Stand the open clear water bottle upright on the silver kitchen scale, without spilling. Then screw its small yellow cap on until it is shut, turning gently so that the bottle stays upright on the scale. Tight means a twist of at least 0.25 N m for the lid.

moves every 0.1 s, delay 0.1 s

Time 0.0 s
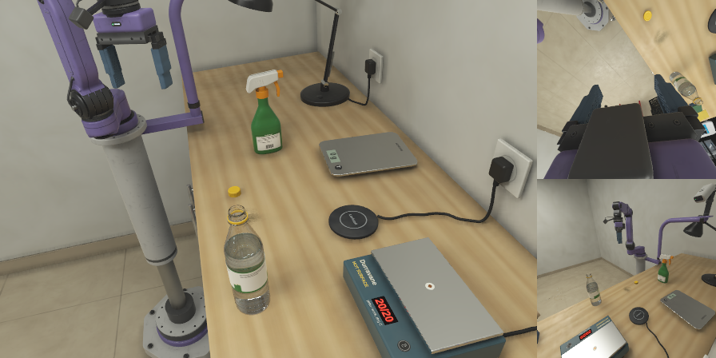C535 R433569432500600496596499473094e383519479

hold
R501502492497504500500
R502505479493511499500
R504508465489518498500
R505510454485524496500
R505510449482526494500
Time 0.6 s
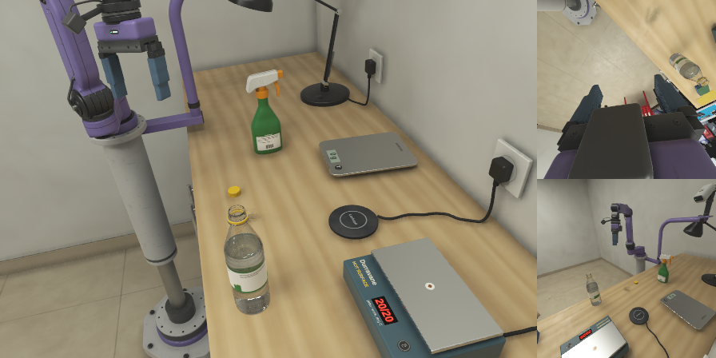C535 R434571421501599484588492454094e385519478

R505509448482526492500
R507509448482525489500
R508508447481523487500
R509507447481522485500
R510506448482521482500
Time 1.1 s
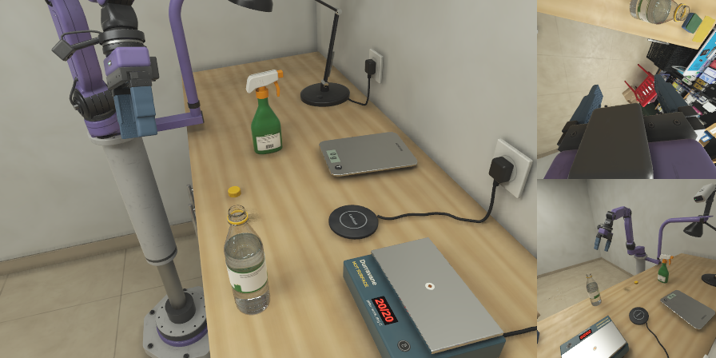C535 R439576392504587451554457428094e391520471

R513507450483518478500
R515508452485516476500
R518509457488513473500
R522511461490510470500
R525515470495506469500
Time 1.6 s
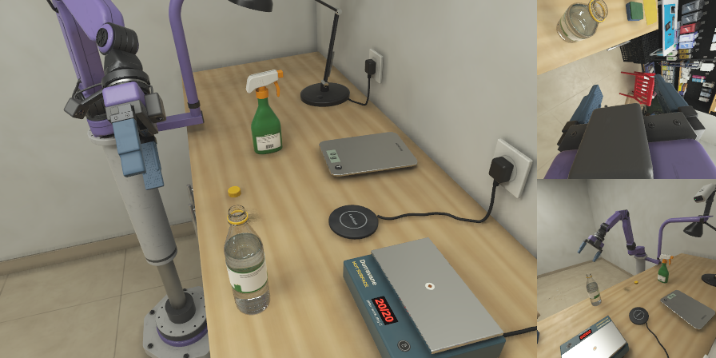C535 R448581367521567428504426433094e399523462

R527519479500502468500
R522516487503501474500
R512510495503500485500
R507506499503499492500
R505505500503499494500
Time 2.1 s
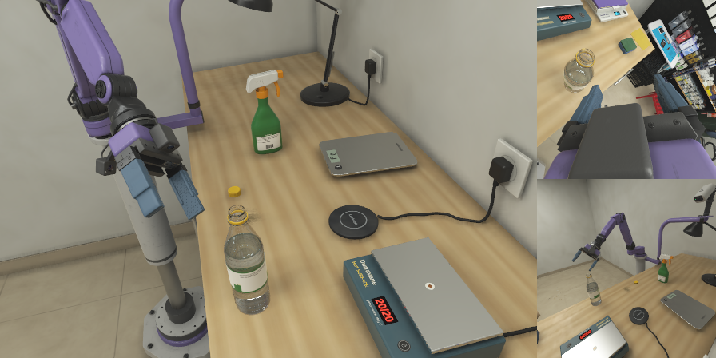C535 R459589359545555429469435430094e400528450

R505505501503499494500
R505505500502499494500
R505506499502499494500
R506506501503499494500e486518494
R505506502503499494500e486520496
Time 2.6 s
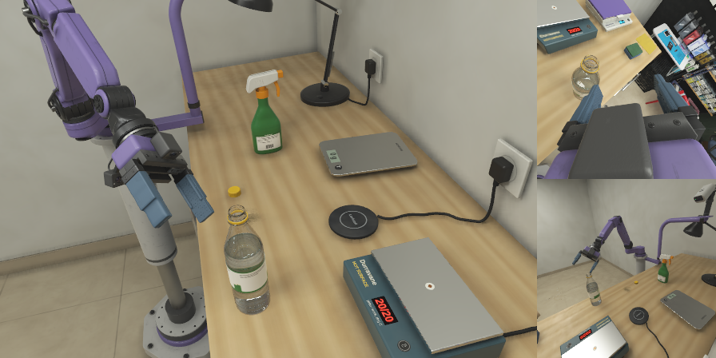C535 R462591359551553432464442427094e395532446

R506506503503499494500
R507508504505498493500
R508510506507497492500
R508511508508497490500
R509510508509497490500
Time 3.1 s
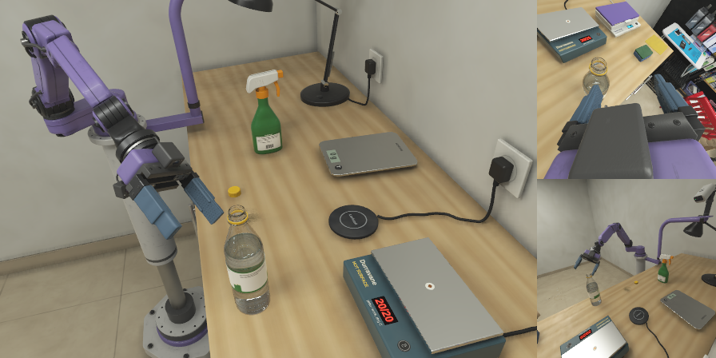C535 R465596361560552439459455421094e390545445

R508510507509498490500e498515497
R510514510512497489500e499509495
R511519514516496487500e499509492
R511520515517496486500e499510491
R509516513515497489500e500507492
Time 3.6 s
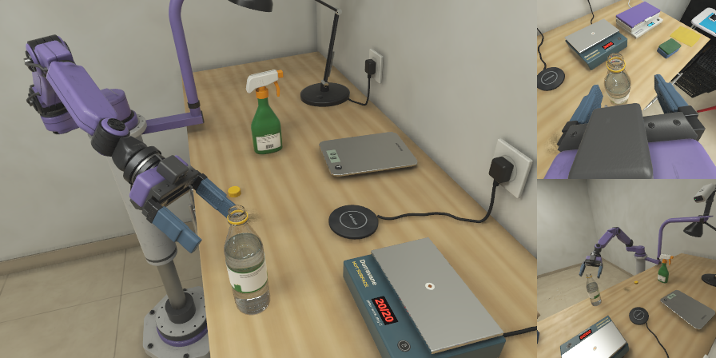C535 R470604367573551456457484411094e388553443

R506510508511498493500e501503493
R503504504505499496500e500501496
hold
hold
hold
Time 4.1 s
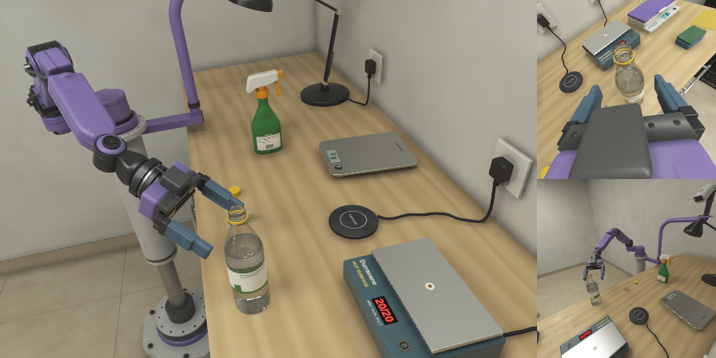C535 R472608370579550464459500409094e389556441

hold
R505505497
R512510493500500500491e511505489
R518514490e517507485
R520515488
R516512490
R510507494500500500500
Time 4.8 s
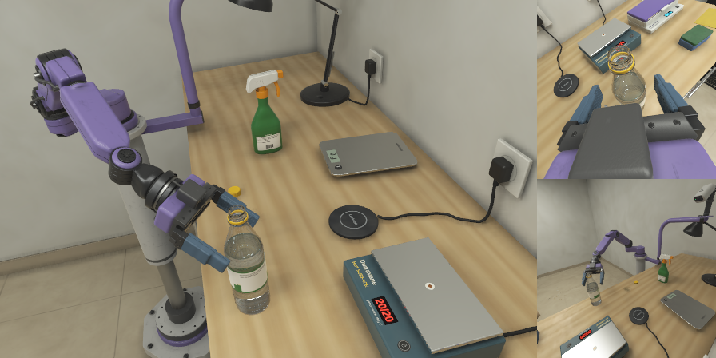C535 R479613366579550465459500409093e395559435

R504504497
hold
hold
R500500500500500500466
hold
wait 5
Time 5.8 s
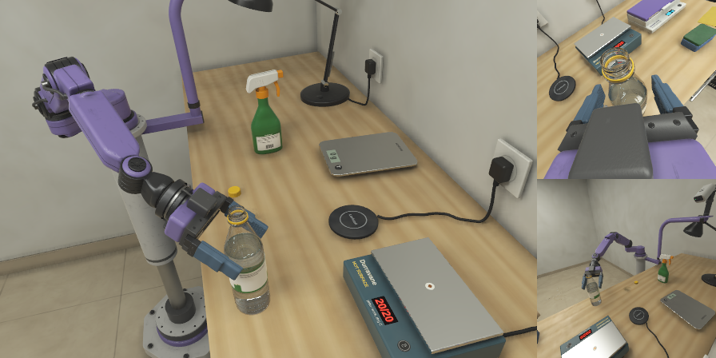C535 R482616364579550465459500409085e398562434

hold
hold
hold
hold
hold
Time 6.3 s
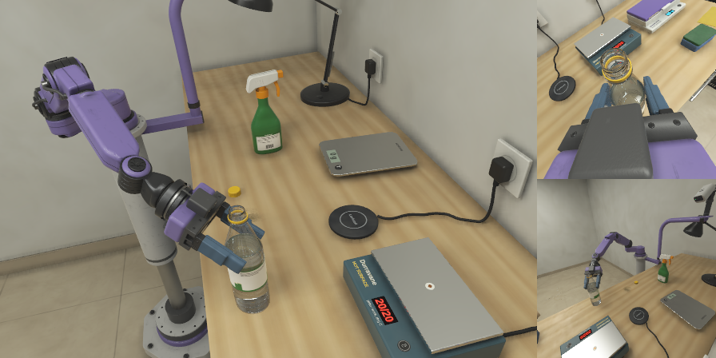C535 R482615364579550465459500409058e398562434

R500494500
R500487500
R500477500500500500490
R500473500
R500475500
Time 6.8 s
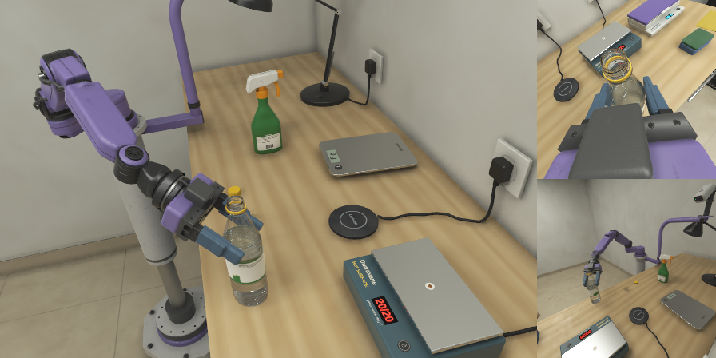C535 R482608365579551465459500409058e397556434

R500481499
R500489499
R500496500
R499499500500500500504
hold
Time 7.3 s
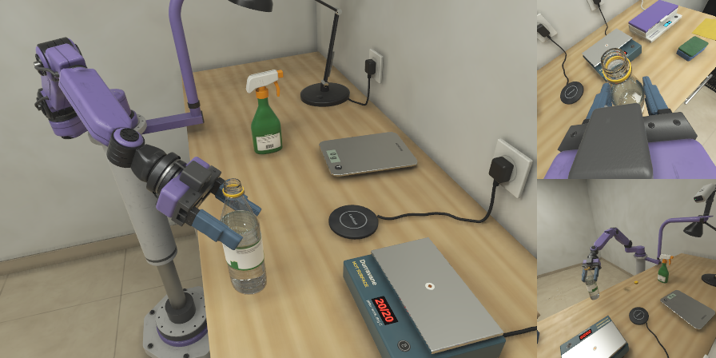C535 R482603364579550465459500409056e397553435

hold
hold
hold
hold
hold
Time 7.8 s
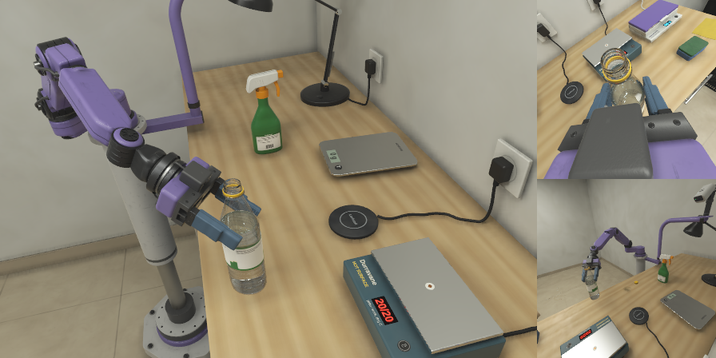C535 R482603364579551465460500409056e397553435

R508499512499498499500
R516499525499495499500
R524499537500493500500
R526499543500491500500
R530499548500490500500
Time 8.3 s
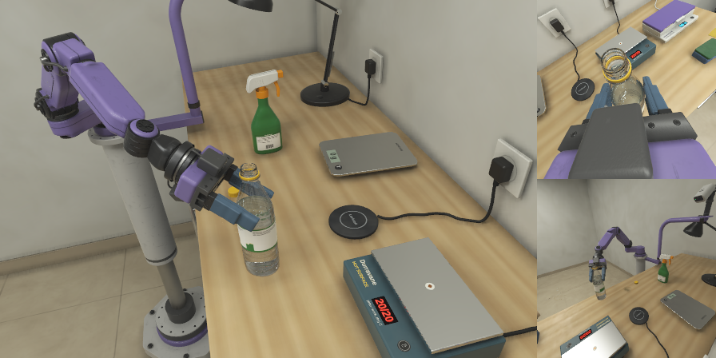C535 R489603377582550471467500406057e399552439

R528499546500491500500
R529499547500490500500
R529499547500490500500
R529500548501490500500
R528500547500491500500
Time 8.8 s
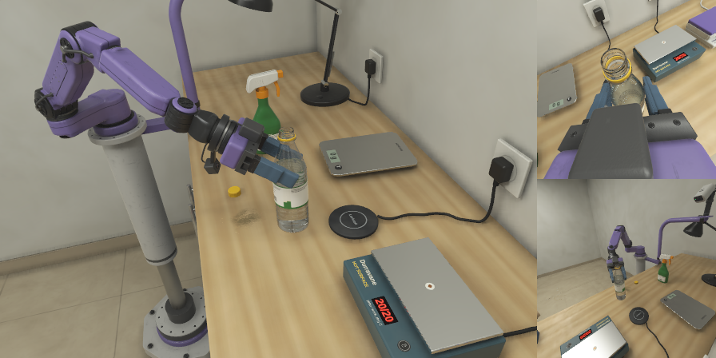C535 R506603406586550489487500401057e406550450

R529499546500491500500
R529499547500490500500
R528499547500490499500
R528499547500490499500
R528499547500491500500
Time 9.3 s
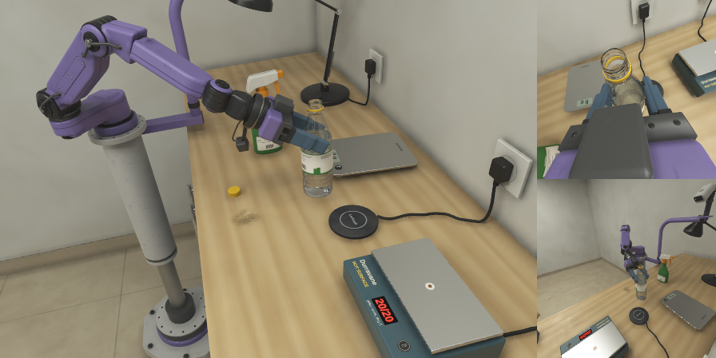C535 R519603430587550503503500400057e412550456

R528499546500491500500
R528499546500490500500
R528499546500490500500
R528499547500491500500
R527499547500491500500
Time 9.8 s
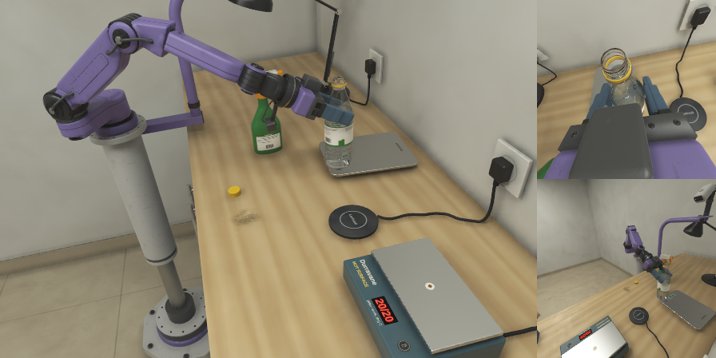C535 R534603456585550519521500402057e423552463

R527499546500491500500
R527499544500491499500
R521501536500493499500
R514504523500495500500
R507507511
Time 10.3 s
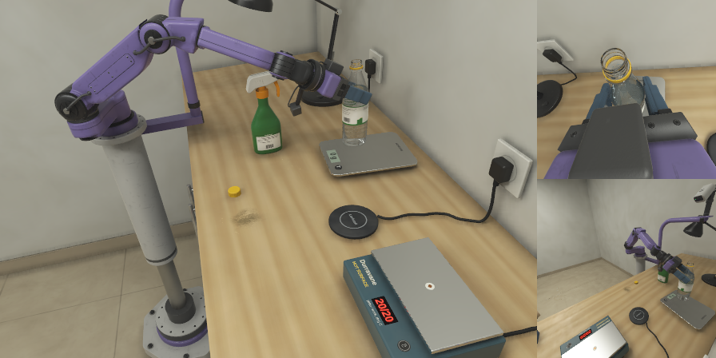C535 R547604480581550532537500407057e437556471

R501510504
R499509499
R500508499
R500506500
R499505500
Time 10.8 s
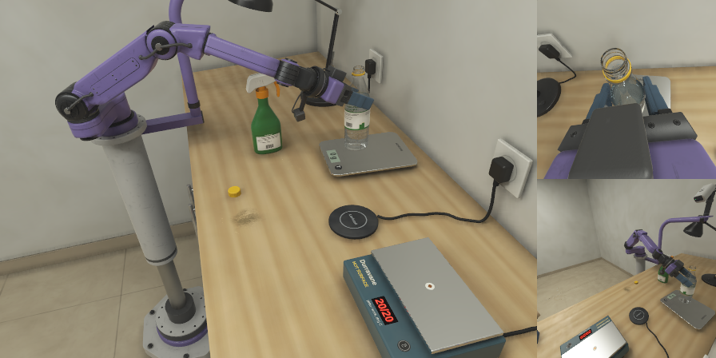C535 R548609481580550532537500407057e438560471

R499505500
R500504500
hold
hold
R500501500500500500526
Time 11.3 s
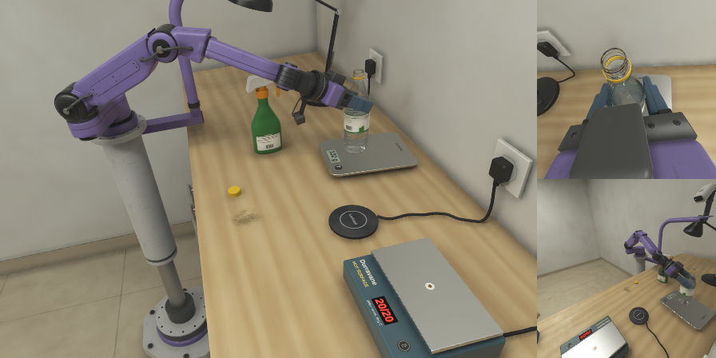C535 R547611481580550532537500407057e438561471

hold
hold
hold
hold
hold
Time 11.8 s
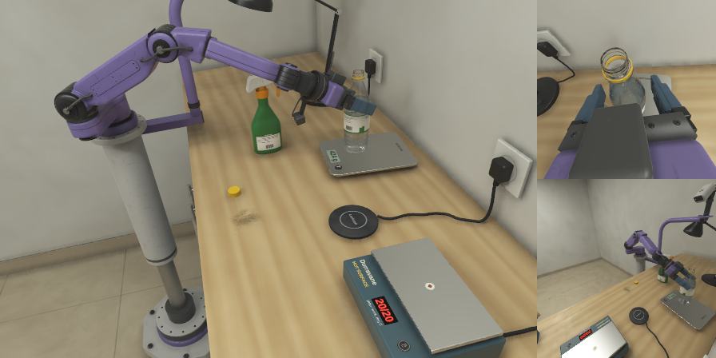C535 R547611481580550532537500407083e438561471

R495498498500500500511
R485493495
R475488490
R467487486499499501500
R463493481498498502500
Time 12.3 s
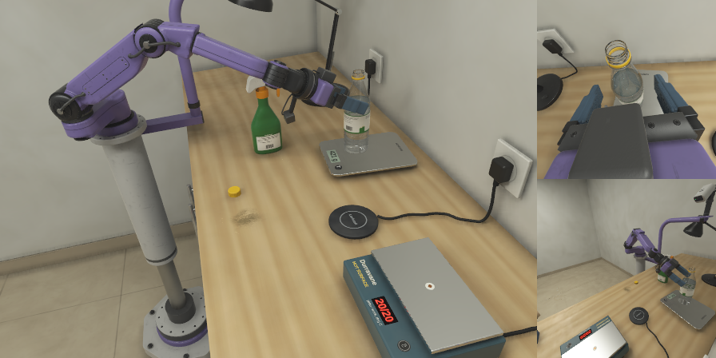C535 R540607478580550532537500407094e433557470

R462505475496497504500
R462515471495497505500
R462520471494496506500
R461523473494495506463
R460522475495494506500
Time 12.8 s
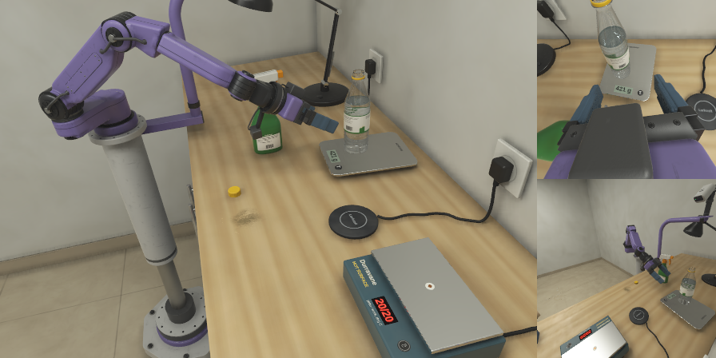C535 R519613463574559532543495410094e419551464

R458521478496494506500
R456520480497494506500
R454518484498494506500
R452517487499494505500
R451515491500494505500
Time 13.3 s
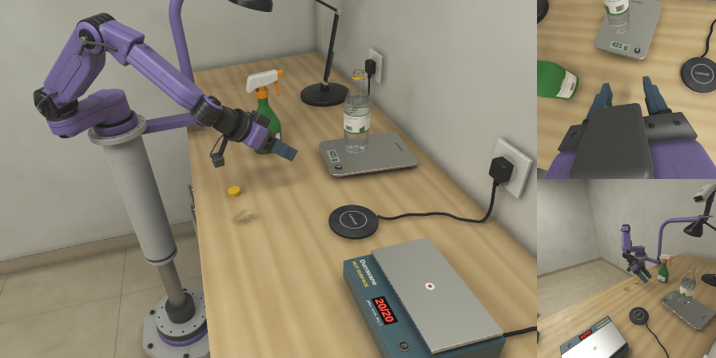C535 R492625450563569537555494416057e407549457

R451514494500493505500
R452514497501493504500e483491493
R453515500502494503500e486491491
R465516502502495502500e491496493
R484515501
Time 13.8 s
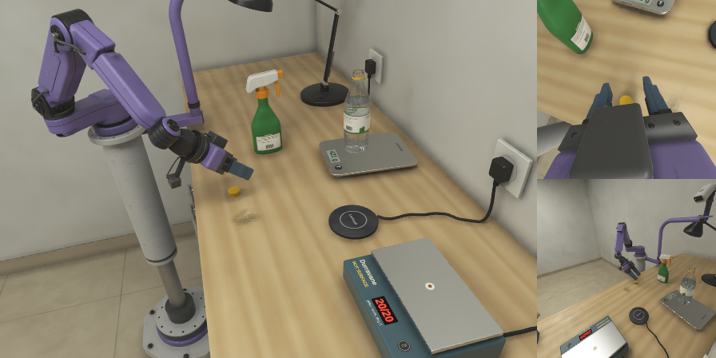C535 R468633448554572544564499423057e398545453

R497511501
R501505500
hold
R500500500
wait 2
R500505500
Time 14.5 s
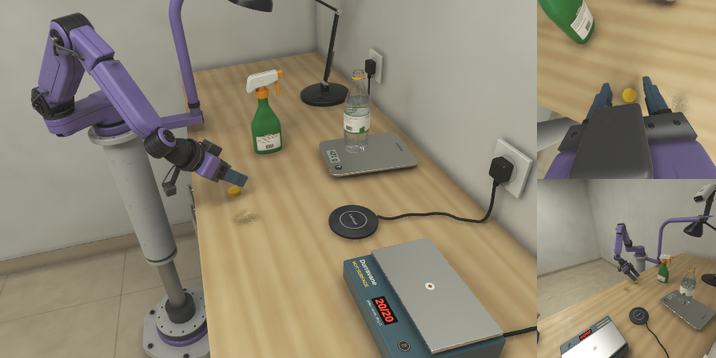C535 R467636448553572545564500423057e399547452

R500511500
R500516500e508506493
R499518501
R499515501
R500509500
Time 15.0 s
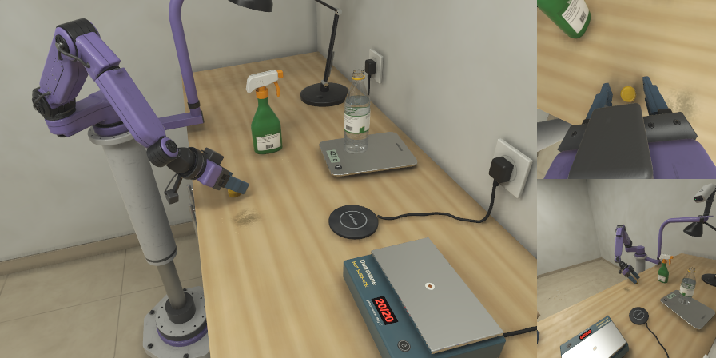C535 R467642449553572545564500424057e402550450

R500504500
hold
hold
R500500500500500500460
R500500500500500500460
R500500500500500500460
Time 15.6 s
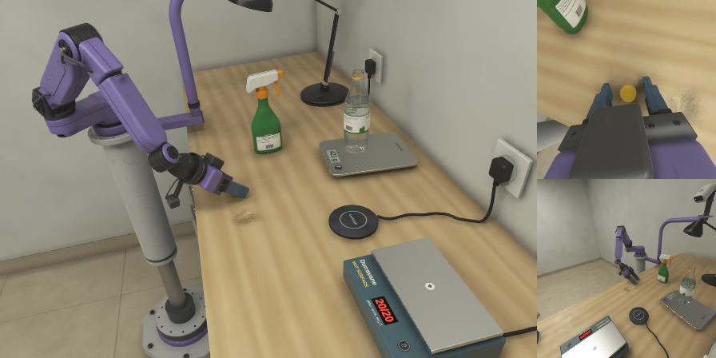C535 R467644449553572545564500423057e403551449

R500500500500500500460
R500500500500500500490
R500500500500500500490
R500500500500500500490
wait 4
R501487500500499500500
R503473501500498500500
R515466506500497501500
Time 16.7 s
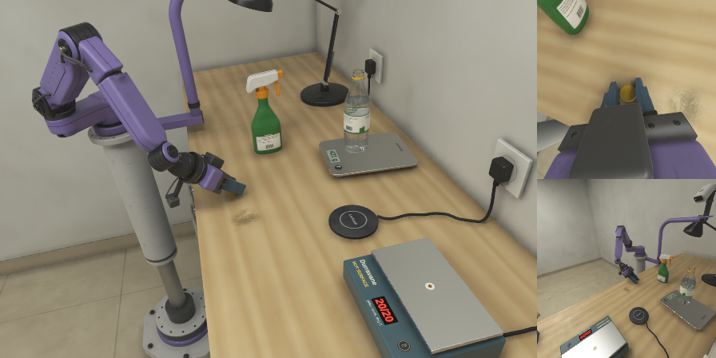C535 R467642449553572545565500424031e402550450

R528465511500497500500
R535467514500497500500
R537468514500497500500
R539469515500497500500
R539469515500497500500
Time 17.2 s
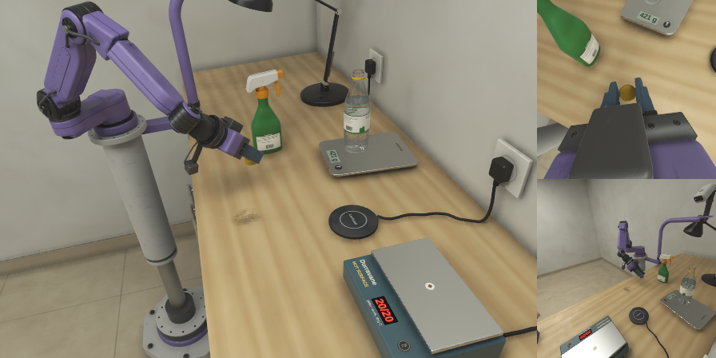C535 R481624455550572548569500428031e406542456

R539469515500497499500
R539469514500497499500
R539469514500497500500
R539469515501497500500
R539470515501497499500
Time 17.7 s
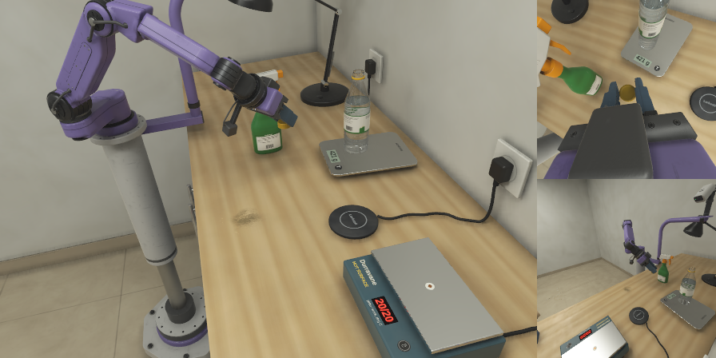C535 R502607464547572550573500432031e417541459

R538470514500497499500
R538469514500497500500
R539469515500497500500
R540472516500496499500
R540476515500495499500
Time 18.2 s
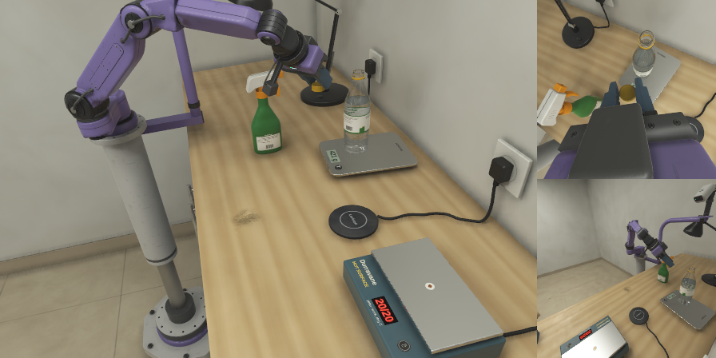C535 R523589473544572554577500437031e434545462

R535486513500494500500
R530495512500494500500
R527499511501494499500e538530505
R522500509500495499500e534529505
R514502506500497500500e522516505
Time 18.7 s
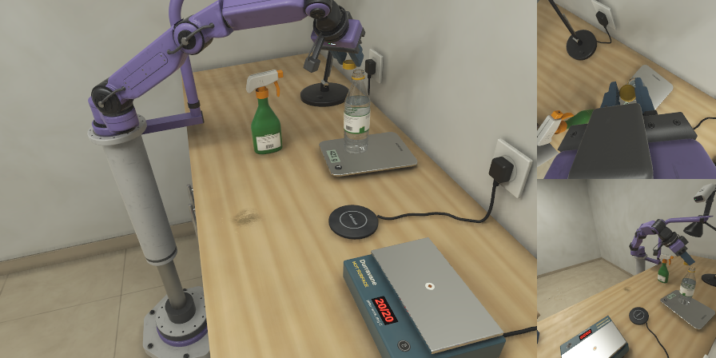C535 R541583480538572558584500445031e457558466

R507503503500498500500e510504504
hold
R501500500
hold
hold
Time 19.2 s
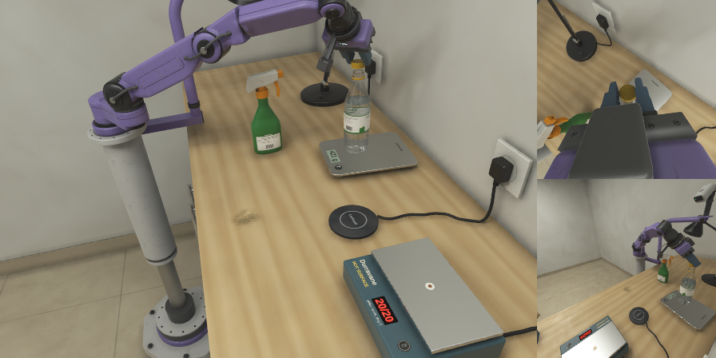C535 R545584482536572560586500448031e463563468

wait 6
R501504500
R501508500
R501508500
R501506500
R500505500
